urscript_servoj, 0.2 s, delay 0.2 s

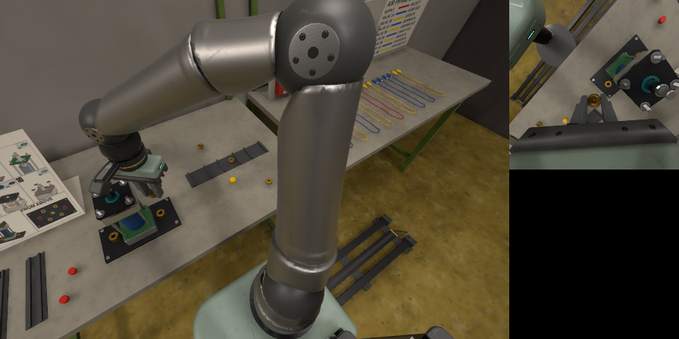R joints 45 20 82 119 -23 60 -93, 392 166 207, 0 0 -100, 63 78 0, 23. Torso joints 533. Base. Camera -3 110 679, 53 -33 -78, -53 -85 0
servoj([0.7922, 0.3456, 1.4307, 2.0780, -0.3954, 1.0477, -1.6284])
rq_move(201)
set_torso([0.533])
set_base([0.000, 0.000, 0.0000])

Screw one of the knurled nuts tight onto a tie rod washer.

servoj([0.5646, 0.5666, 1.3740, 1.7945, -0.5787, 1.2786, -2.0048])
rq_move(255)
set_base([0.000, 0.000, -0.0001])
